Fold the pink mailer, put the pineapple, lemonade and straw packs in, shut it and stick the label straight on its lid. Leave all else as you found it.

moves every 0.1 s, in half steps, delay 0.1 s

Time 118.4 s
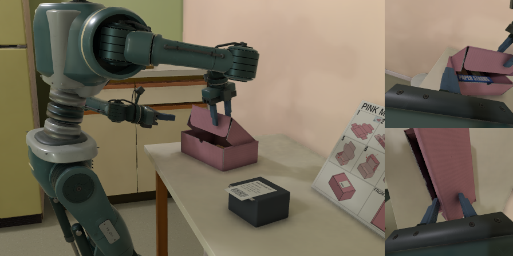C517 R530602607515598511581481556046e534540529 L487605640588523541542501409000e386589669

R496526495520500472500 L527456497490520527500
R494528496520500474500 L539466490489522527500
R494530494520502474500 L561488480491520529500
R494526496516502479500 L566504477494516524500
L537508485
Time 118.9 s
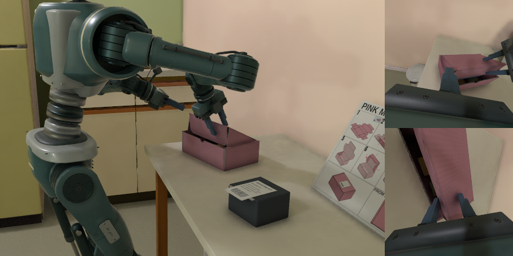C517 R529608606540588527572452550044e533545523 L498597638585547522525501403000e396582678

R499506498
R500502500500500500500 L498502501
hold
R500500500
hold
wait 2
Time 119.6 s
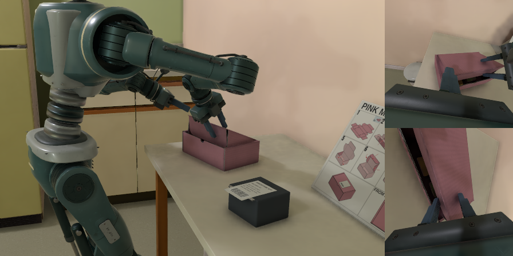C517 R529609606542586529571449549044e533547522 L501597637584550520523501403000e402582678

hold
R499514498507500491500 L533520486497506510500
R497526497513500483500 L560538477496512518500
R496522495509500488500 L547544483496510514500
L517544494498504505500
L499528498
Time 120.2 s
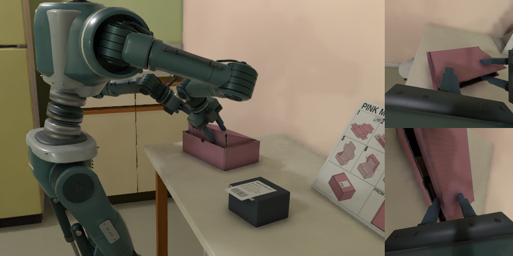C517 R528612605549581534566441546044e532550521 L509605633581558514517501401000e410583675

R500502500
hold
hold
hold
R492486494502500499508
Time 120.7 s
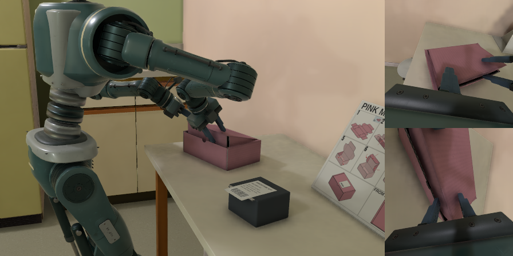C517 R528613605548581533566441546044e532550521 L509607633581557514517500401000e409584675

R480470486 L498504501
R476442481 L496514499
R482424479500500500476 L494526496
R512434462501500496500 L495532498
R545458442505502490500e496464418 L495534498e492504496
